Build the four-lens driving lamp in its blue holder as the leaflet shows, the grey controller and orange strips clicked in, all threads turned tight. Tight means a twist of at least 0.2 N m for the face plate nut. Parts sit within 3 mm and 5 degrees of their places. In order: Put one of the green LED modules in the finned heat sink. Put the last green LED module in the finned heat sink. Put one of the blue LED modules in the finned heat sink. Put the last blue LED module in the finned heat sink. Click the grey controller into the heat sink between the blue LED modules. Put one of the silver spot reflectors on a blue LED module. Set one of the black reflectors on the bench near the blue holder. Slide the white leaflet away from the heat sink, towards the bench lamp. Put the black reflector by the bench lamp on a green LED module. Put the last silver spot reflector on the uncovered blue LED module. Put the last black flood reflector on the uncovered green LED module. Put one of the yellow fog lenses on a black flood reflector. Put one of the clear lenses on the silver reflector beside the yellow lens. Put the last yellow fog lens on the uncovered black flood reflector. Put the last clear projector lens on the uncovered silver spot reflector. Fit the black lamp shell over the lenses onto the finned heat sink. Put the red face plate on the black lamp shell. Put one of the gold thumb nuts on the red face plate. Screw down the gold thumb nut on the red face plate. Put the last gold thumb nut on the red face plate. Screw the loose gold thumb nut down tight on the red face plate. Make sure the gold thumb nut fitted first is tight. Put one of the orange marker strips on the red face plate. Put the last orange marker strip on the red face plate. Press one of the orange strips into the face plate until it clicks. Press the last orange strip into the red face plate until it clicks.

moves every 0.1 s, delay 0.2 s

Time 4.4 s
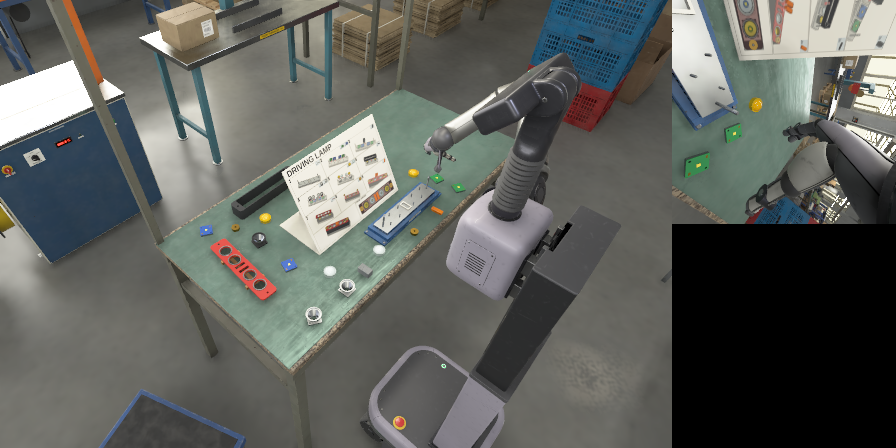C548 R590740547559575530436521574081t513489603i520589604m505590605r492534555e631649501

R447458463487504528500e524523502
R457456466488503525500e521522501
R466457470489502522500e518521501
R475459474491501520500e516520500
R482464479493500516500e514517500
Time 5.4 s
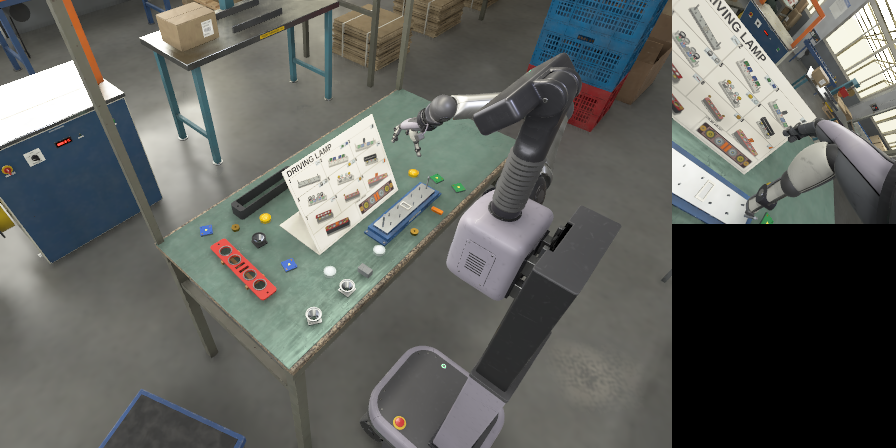C548 R557711522502600501434501576081t513489603i520589604m505590605r492534555e647665502

R499499499500500501500
hold
hold
hold
R500502499
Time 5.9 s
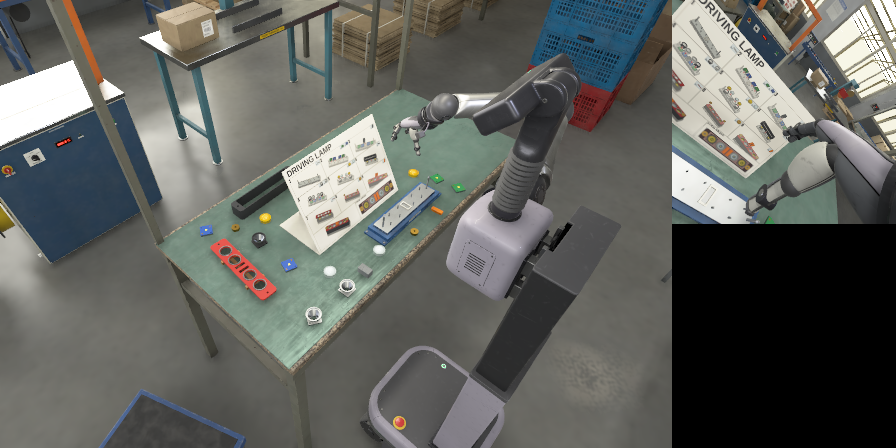C548 R556710522500600500434500575081t513489603i520589604m505590605r492534555e648667502

R500509499e500509500
R500518499e500517500
R499527499e500524500
R499529499e500527500
R499529499e500528500
R499527499e500528500
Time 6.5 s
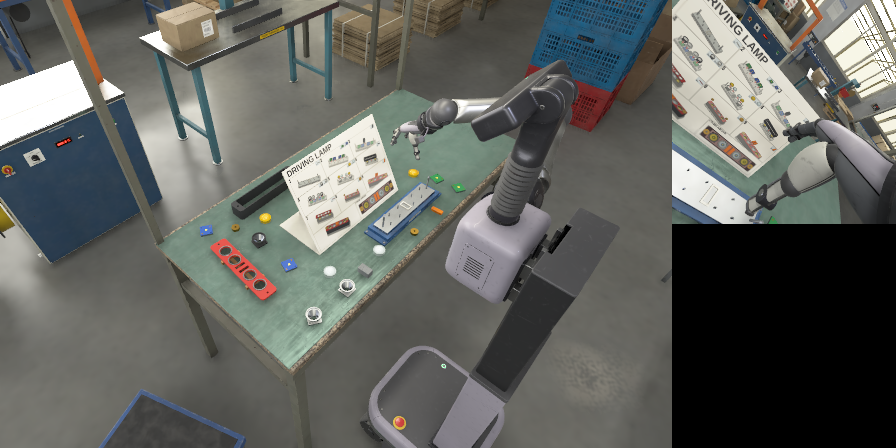C548 R556715522500600500434500575081t513489603i520589604m505590605r492534555e648671502

R500523499e500527500
R500516499e500522500
Re500512499
hold
hold
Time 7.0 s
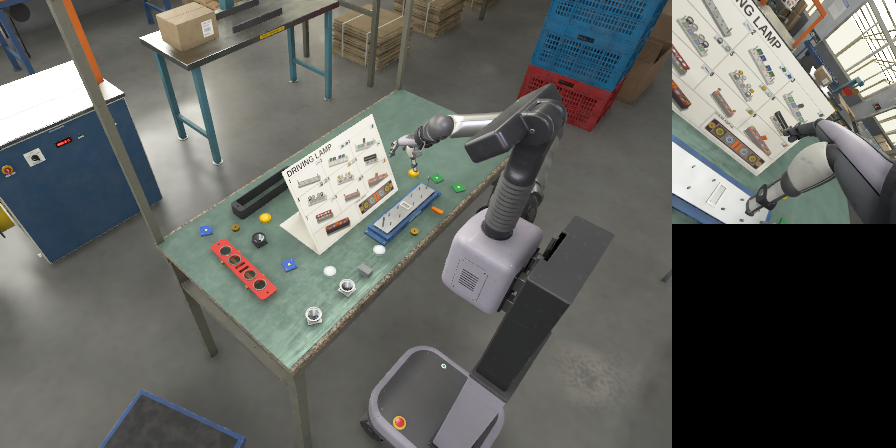C548 R556727521500600500434500575081t513489603i520589604m505590605r492534555e648683502

hold
hold
B500497496
B498486484
B495472468
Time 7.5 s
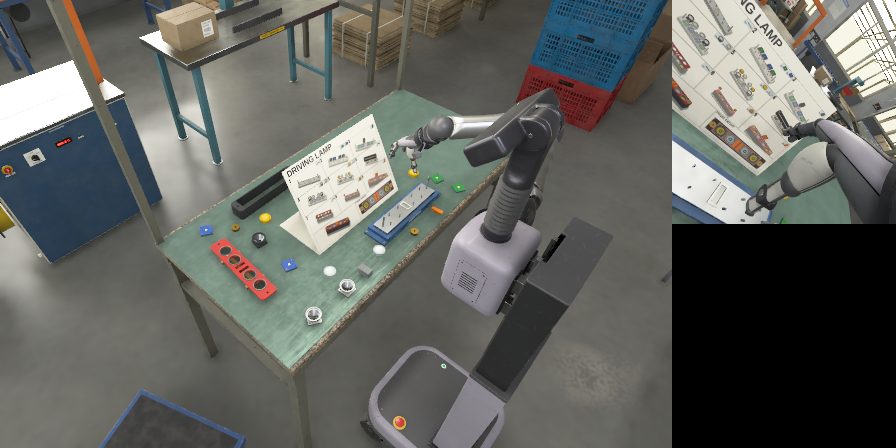C548 R556727521500600500434500576081t513489603i520589604m505590605r492534555e648683502

B492458452
R505500502 B490448439
B489441431
B488440429
B488442433
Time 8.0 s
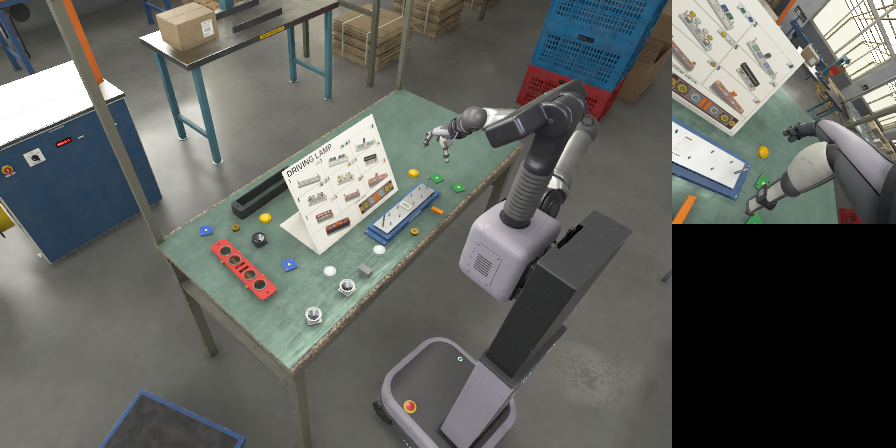C548 R591727538500600500447500585081t513489603i520589604m505590605r492534555e673684505

B490449440
B493459452
B495473467
B498488485
hold
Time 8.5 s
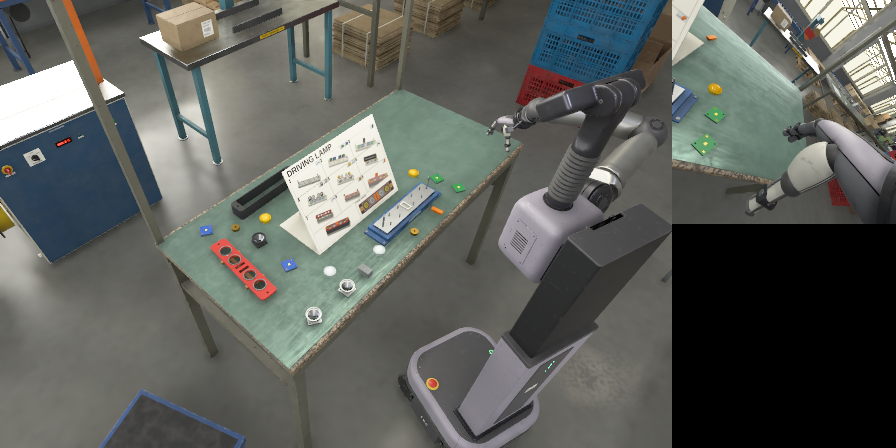C548 R643727552499600500466500594081t513489603i520589604m505590605r492534555e718683501

hold
hold
hold
hold
hold
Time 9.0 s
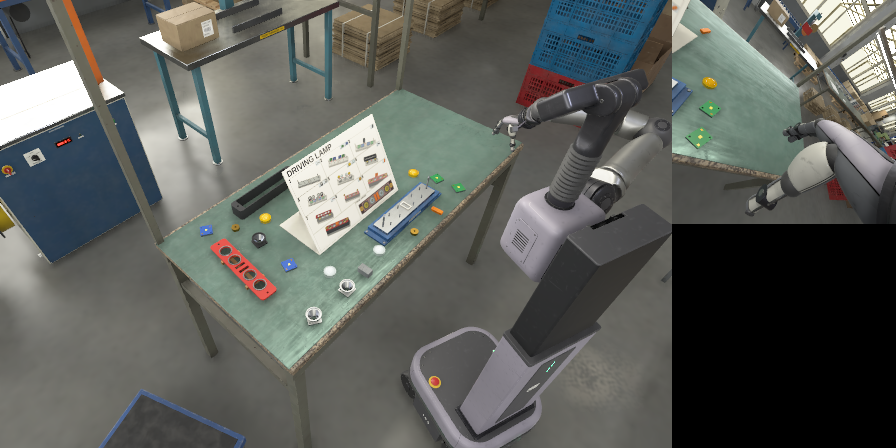C548 R645727552500600500467500595081t513489603i520589604m505590605r492534555e723683500

hold
hold
hold
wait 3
R496504499t500508501i500489501m500492500
R492510499t500512501i500485501m500488500e497501505
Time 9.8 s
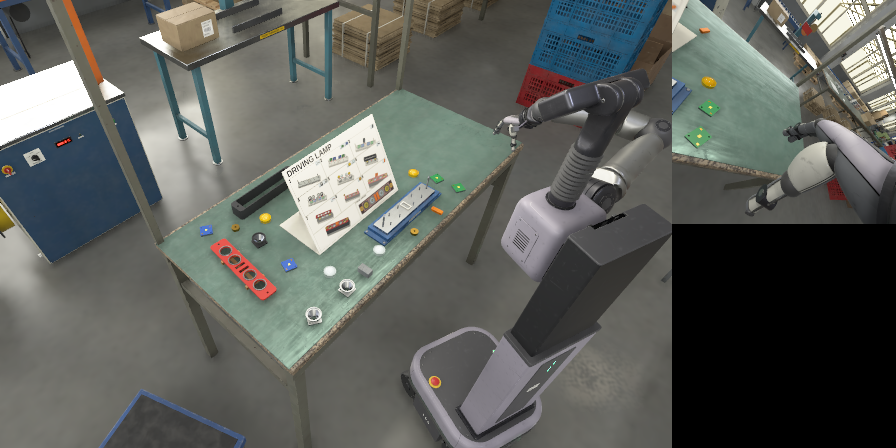C548 R645727552500600500467500595081t513489603i520589604m505590605r492534555e723683500

R485522499t500512501i500487500m500488500e491499511
R479533499t500510500i500496500m500489500e483493516
R473543499t500505500i500497500m500495500e474487521
R469549499t500501500m500499500e465485526
R467552499t500507500i500494500m500497500r500500499
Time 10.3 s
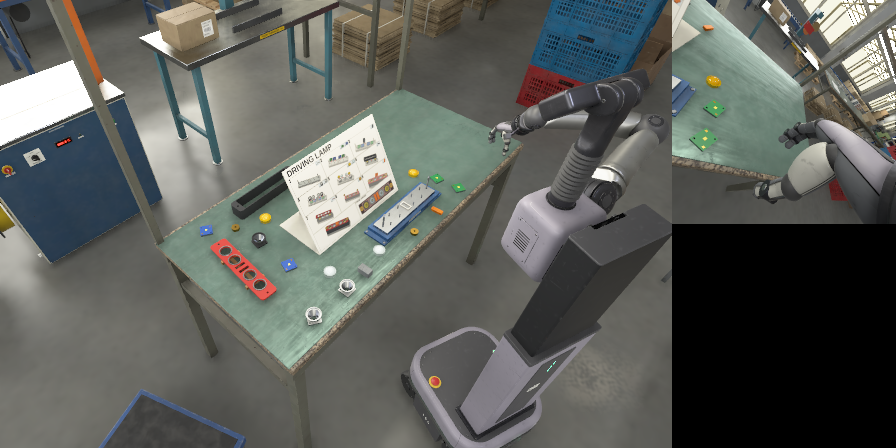C548 R640735552500600500468500595058t513504605i520574605m505574605r492534555e720682503

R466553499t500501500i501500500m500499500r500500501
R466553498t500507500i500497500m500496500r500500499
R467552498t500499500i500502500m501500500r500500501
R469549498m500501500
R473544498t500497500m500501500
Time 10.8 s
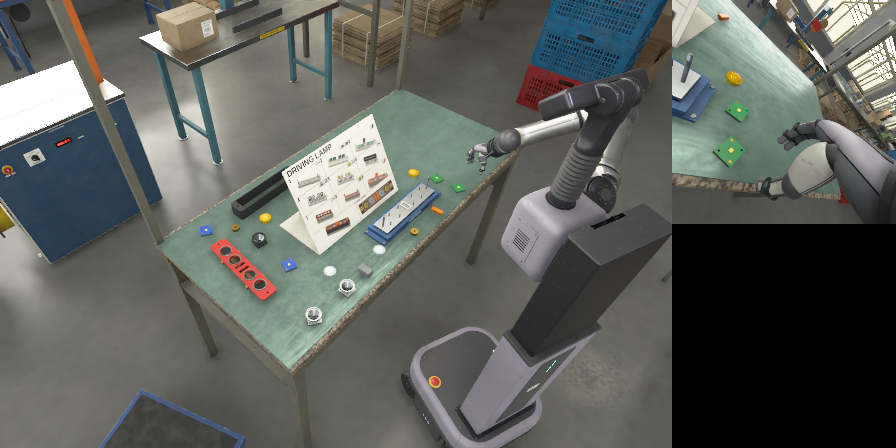C548 R626758552500600500468500595049t513509605i520570605m505571605r492534555e702678516

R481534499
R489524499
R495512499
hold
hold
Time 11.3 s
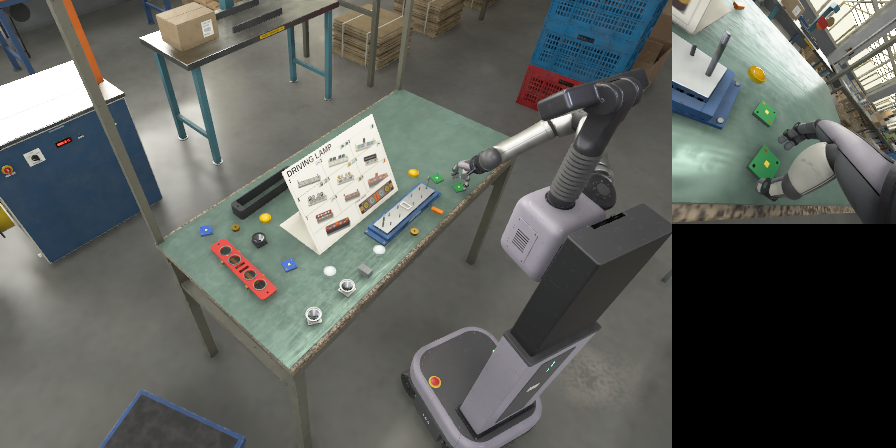C548 R617774552500600500467500595053t513507605i520572605m505572605r492534556e687685525

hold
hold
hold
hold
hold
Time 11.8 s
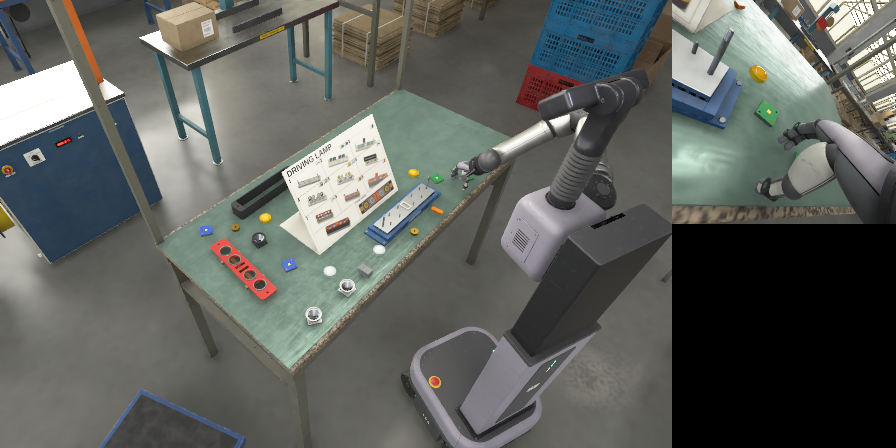C548 R617775552500600500468500595053t513507605i520572605m505572605r492534556e686686525

hold
R502496503
R506494508500499499500
R514493520500497499500
R521495530500496500500
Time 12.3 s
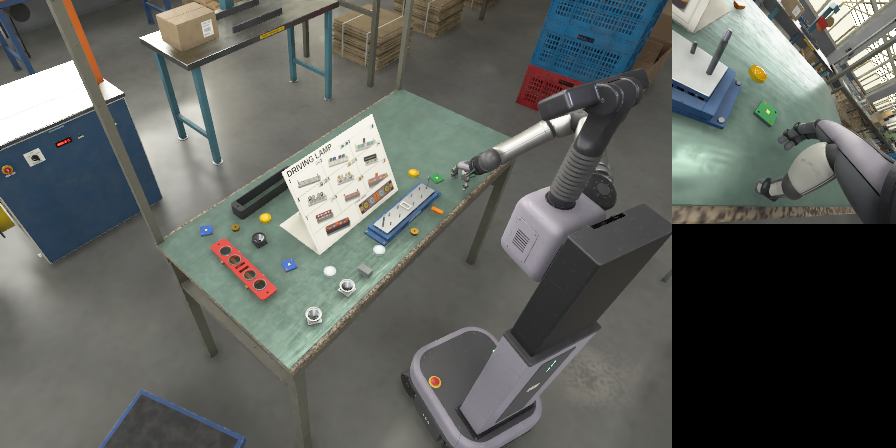C548 R618774552500600500467500595053t513507605i520572605m505572605r492534556e686686525

R527497539500495500500
R528500539500494500500
R522503531
R514506520501497500500
R507505509
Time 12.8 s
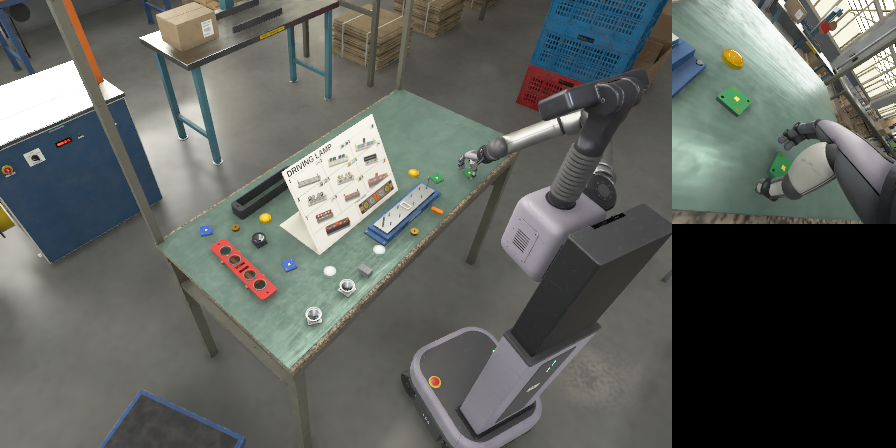C548 R628773566500600500461500592053t513507605i520572605m505572605r492534556e693685523

hold
hold
hold
hold
hold
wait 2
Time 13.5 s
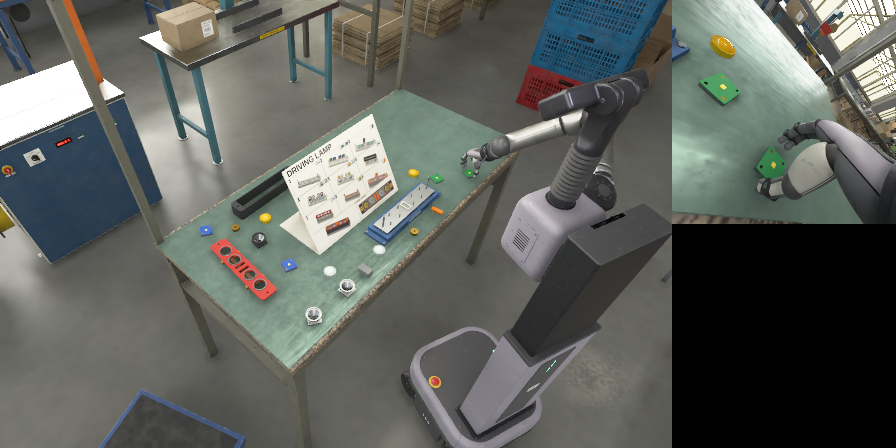C548 R630775570500600500460500591053t513507605i520572605m505572605r492534556e694686522

R502501503
R504504506
R505509506
R504512504
R502512502
R500510501
R499506499
